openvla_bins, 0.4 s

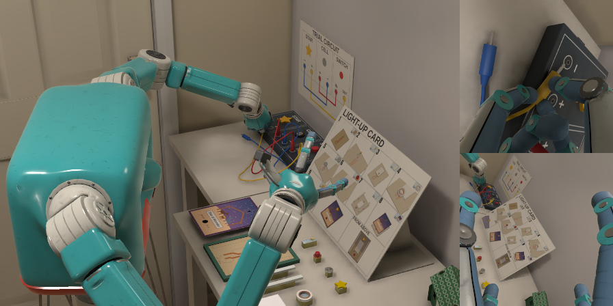R 136 36 1400, 30 -38 88, 94 24 -22, 126, tips 0 -73 123, 72 0 123, 0 72 123, -72 0 123. L 101 -79 2395, 23 38 90, -24 -87 43, 0, tips 0 25 123, 7 0 123, 0 17 79, -9 0 124. Base. Camera 1159, -2 -87 -50

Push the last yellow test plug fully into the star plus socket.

128 128 128 128 128 128 255 128 128 128 128 128 128 128 128 128 128 128 128 128 127 127 128 128 128 0 128 128 128 128 128 128 128 128 128 133 128 126 128 128 128
